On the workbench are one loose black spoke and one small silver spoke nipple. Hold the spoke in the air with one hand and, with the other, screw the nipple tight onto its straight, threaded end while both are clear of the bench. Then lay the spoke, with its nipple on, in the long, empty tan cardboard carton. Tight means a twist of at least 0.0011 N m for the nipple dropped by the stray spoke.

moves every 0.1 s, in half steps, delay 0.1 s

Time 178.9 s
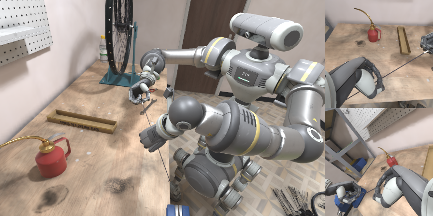C533 R492581377537533413409532473000t514531590i516545592m506537557r492534552l482533547e499574500 L506593348519574564585455526000t515467590i517457592m505463557r492466551l482466547e595566327

R504500501540536406500
R504502501540536406500
R502500498538534408500
R502498500538534408500
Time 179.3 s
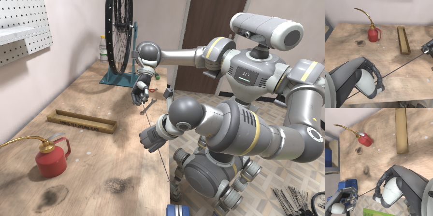C533 R493581377537534414452587513000t514530591i516544592m506537557r492534552l482533547e495573488 L506593348519574564585455526000t515467590i517457592m505463557r492466551l482466547e595566328

R502498500538536406500
R502498498538536408500
R502498498538534408500
R502500500538534408500e497504465
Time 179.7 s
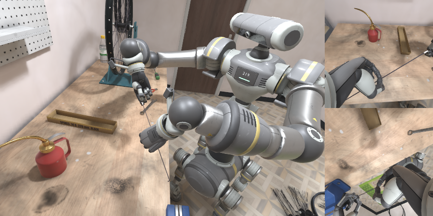C533 R493581377537534414525586544000t514530591i516544592m506537557r492534552l482533547e492573475 L506593348519574564585455526000t515467590i517457592m505463557r492466551l482466547e595566328

R500500500538536408500
R498498498538536408500
R498498498538536406500
R498500498538536408500
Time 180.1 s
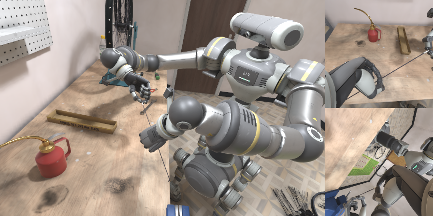C533 R493580377538534414582530548000t514530591i516544592m506537557r492534552l482533547e492575468 L506593348519574564585455526000t515467590i517457592m505463557r492466551l482466547e595566328

R500498500538536408500
R500498500538536408500
R498500500536536407500
R498502500536536407500
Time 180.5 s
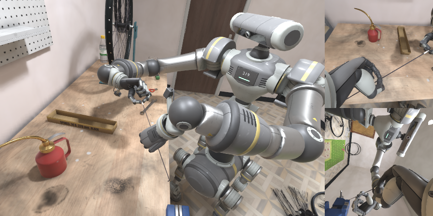C533 R493580376538534414587455520000t514530590i516544592m506537557r492534552l482533547e494582471 L506593348519574564585455526000t515467590i517457592m505463557r492466551l482466547e595566328

R498500500538536408500
R498500500538536408500
R500502500536536407500e520500570
R500502500536536407500
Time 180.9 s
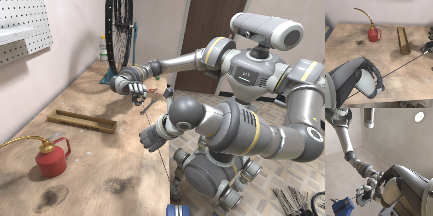C533 R492580376538534414536409480000t514530590i516544592m506537557r492534552l482533547e499587484 L506593348519574564585455526000t515467590i517457592m505463557r492466551l482466547e595566328

R498502500538536408500
R498502500538536408500
R498502500538538408500
R498502500538538408500
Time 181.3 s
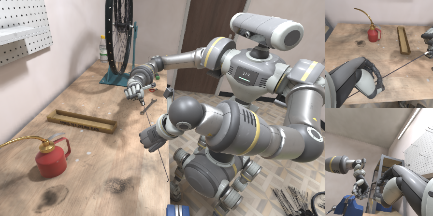C533 R492581376538533414462421452000t514530590i516544592m506537557r492534552l482533547e502585498 L506593348519574564585455526000t515467590i517457592m505463557r492466551l482466547e595566328

R500504502529528429500
R500504502515512468500
R498502500504504493500
hold
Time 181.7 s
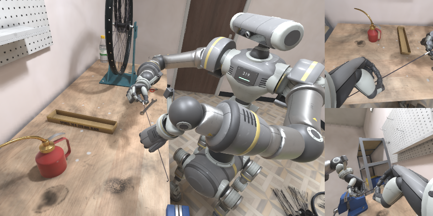C533 R492581377538534414427453449000t514530591i516544592m506537557r492534552l482533547e504584503 L506593348519574564585455526000t515467590i517457592m505463557r492466551l482466547e595566328

hold
hold
Rt500502499i500499500
Rt500500501i500499500
Rt500499500i500501500
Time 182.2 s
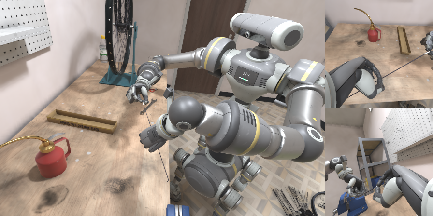C533 R492581376538534414427453450000t514530590i516544592m506537557r492534552l482533547e505585503 L506593348519574564585455526000t515467590i517457592m505463557r492466551l482466547e595566328

hold
Rt500498500i500502500
Rt500496500i499506500m500500502r500500501l500500501
Rt500496500i499506500r500500502
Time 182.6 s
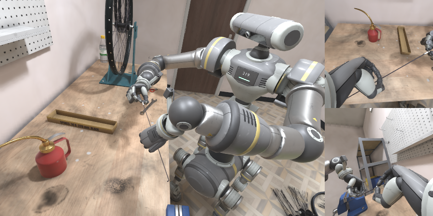C533 R492581376538534414427453450000t514529591i516545592m506537557r492534552l482533547e505585503 L506593348519574564585455526000t515467590i517457592m505463557r492466551l482466547e595566328

Rt500498500i499505500m500500504
Rr500500502l500500501
Rt500501500r500500502l500500501
Rl501500501
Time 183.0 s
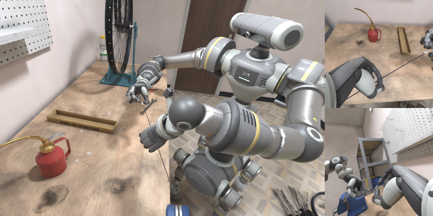C533 R492581376538534414427453450005t514526591i515552592m506537561r492534554l482533548e505585503 L506593348519574564585455526000t515467590i517457592m505463557r492466551l482466547e595566328

Rl501500501
R498498500491492523500
R498496498475478560500l500500501
R498498498466468585500m499500501
